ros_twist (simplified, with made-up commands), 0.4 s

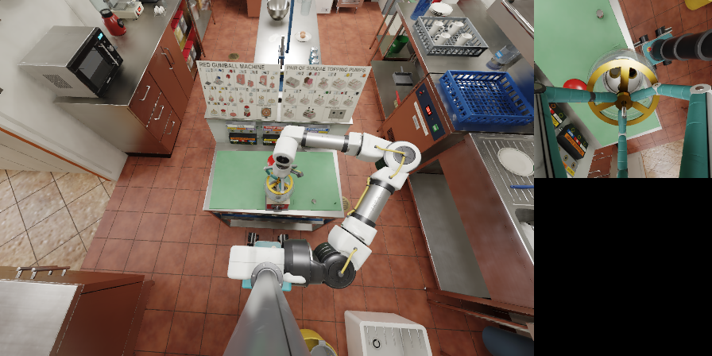R 377 -44 1191, 0 0 -100, -60 80 1, 24, tips 0 -17 165, 16 11 167, -17 9 166. Base. Camera 35 -2 2026, 40 2 -92, 6 -100 0

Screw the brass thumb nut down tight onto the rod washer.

twist: {linear: {x: -0.001, y: 0.000, z: 0.000}, angular: {x: -0.01, y: 0.00, z: -0.30}}
gripper: {position: 0.027}
thumb: {thumb_x: 0.000, thumb_y: -0.011, thumb_z: 0.003}
index: {index_x: 0.020, index_y: 0.008, index_z: 0.008}
middle: {middle_x: -0.018, middle_y: 0.009, middle_z: 0.008}
cmd_vel: {linear: {x: 0.000, y: 0.000}, angular: {z: 0.000}}
